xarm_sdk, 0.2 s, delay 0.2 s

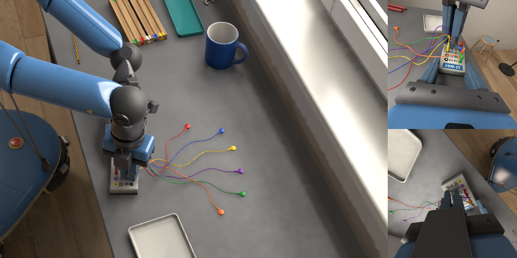R 663 -106 48, 0 0 -100, -99 -15 0, 10. L 619 -49 21, 44 -81 -39, -88 -47 0, 60. Camera 1061 -761 1205, -22 57 -79, 90 44 6
right.set_servo_cartesian([663.2, -106.0, 47.9, 179.9, 0.0, -81.7])
right.set_gripper_position(92)
left.set_servo_cartesian([618.6, -49.5, 21.1, -179.8, -67.2, -62.0])
left.set_gripper_position(538)

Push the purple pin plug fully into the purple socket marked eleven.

right.set_servo_cartesian([663.6, -103.0, 45.6, 179.8, 0.0, -81.6])
right.set_gripper_position(1)
left.set_servo_cartesian([617.7, -49.6, 12.1, -179.9, -65.6, -61.9])
left.set_gripper_position(449)
